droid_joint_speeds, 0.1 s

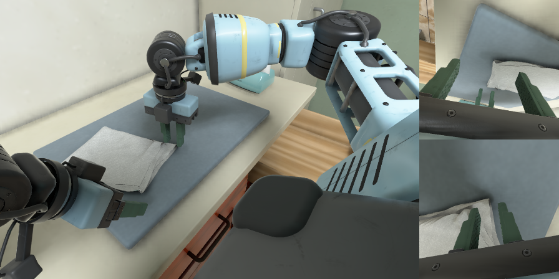R joints -40 119 69 103 -81 83 113, 506 -351 947, 3 3 -100, -96 -28 -4, 26. L joints 108 6 -74 102 -107 74 -164, 435 -153 982, 13 -55 -83, 98 22 1, 80. Torso joints 387. Head -52 40. Camera 173 -67 1300, 47 -61 -64, -79 -61 0

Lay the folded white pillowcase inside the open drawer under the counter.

[-0.29, -0.05, 0.24, 0.03, -0.16, 0.01, 0.03, 0.76, 0.02, 0.00, 0.01, 0.00, 0.01, 0.01, 0.01, 0.27, -0.007, 0.00, 0.00]
